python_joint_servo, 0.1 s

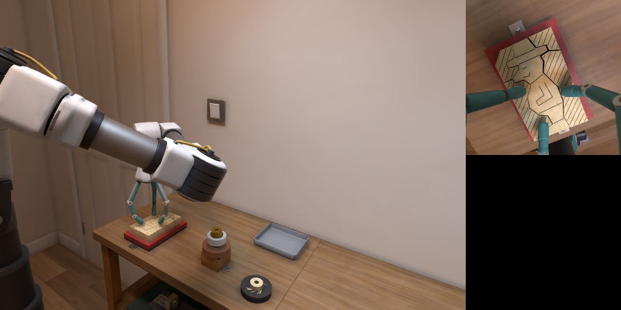R joints 57 31 -76 105 -119 93 24, 410 -32 864, 1 -1 -100, -70 -72 0, 55, tips 0 -34 199, 30 17 199, -29 17 199. Torso joints 449. Base. Camera -67 -821 1394, 70 64 -31, 68 -73 4
arm.servo_j([1.000, 0.538, -1.333, 1.826, -2.080, 1.628, 0.414])
arm.gripper.move(0.055)
arm.move_thumb(0.000, -0.034, 0.199)
arm.move_index(0.030, 0.017, 0.199)
arm.move_middle(-0.029, 0.017, 0.199)
torso.move(0.449)
base.move(0.000, 0.000, 0.000)

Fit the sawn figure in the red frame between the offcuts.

arm.servo_j([1.032, 0.576, -1.301, 1.941, -2.082, 1.647, 0.469])
arm.gripper.move(0.082)
arm.move_thumb(0.000, -0.049, 0.199)
arm.move_index(0.043, 0.024, 0.199)
arm.move_middle(-0.042, 0.025, 0.199)
